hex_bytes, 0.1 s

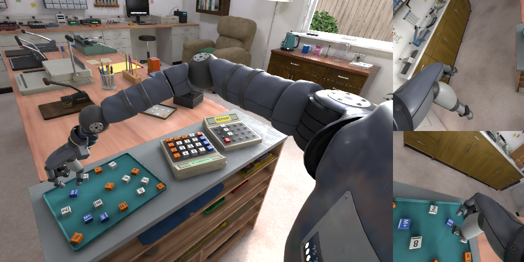R -339 478 422, 1 100 0, -97 1 -26, 14, tips 15 26 124, 15 67 125, 6 44 74, -10 40 66, -22 39 60. L -258 241 -26, 0 100 0, 98 0 -19, 96, tips 15 12 123, 21 -106 124, 4 -106 125, -13 -107 122, -28 -104 102. Base. Camera 534, 3 55 84, 100 -6 0

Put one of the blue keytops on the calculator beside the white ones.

800800800800800800D9F800800800800800800800800800800800800800800800800800800800800800000800800800800800800800800800800800800800800800800800800
